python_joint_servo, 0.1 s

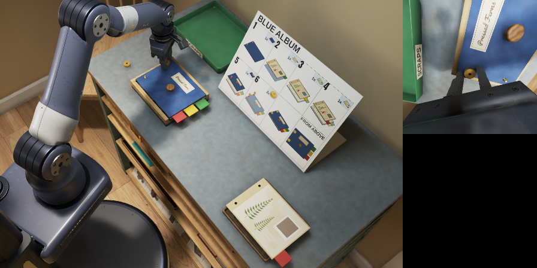R joints 1 49 71 0 59 78, 596 -6 65, 1 0 -100, -98 -19 -1, 32. Torso joints 518. Base. Camera -197 -645 1196, 45 29 -84, 52 -85 -1
arm.servo_j([0.012, 0.861, 1.234, -0.001, 1.034, 1.366])
arm.gripper.move(0.032)
torso.move(0.518)
base.move(0.000, 0.000, 0.000)

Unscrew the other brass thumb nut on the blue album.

arm.servo_j([0.012, 0.864, 1.229, -0.001, 1.041, 1.886])
